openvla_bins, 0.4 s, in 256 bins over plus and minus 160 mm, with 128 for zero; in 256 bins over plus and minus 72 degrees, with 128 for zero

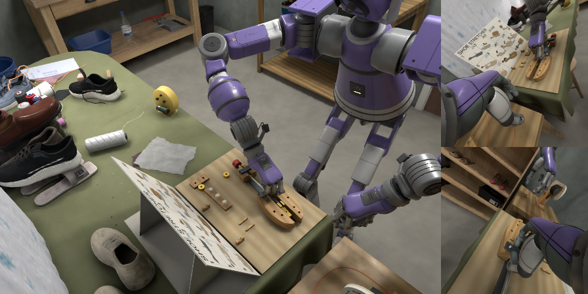R 160 139 1030, 10 75 65, 56 50 -66, 6, tips 18 32 107, 18 60 108, 7 45 63, -10 43 56. L 335 191 823, 8 73 68, 100 -3 -8, 42, tips 15 -18 124, 24 -75 126, 6 -75 125, -10 -40 66. Base. Camera 1595, -8 -73 -68

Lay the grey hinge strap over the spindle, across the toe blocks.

128 129 129 128 128 128 11 128 125 129 127 132 130 128 128 128 128 128 128 128 128 128 128 128 128 113 128 128 128 128 128 128 128 128 128 128 128 128 128 128 128
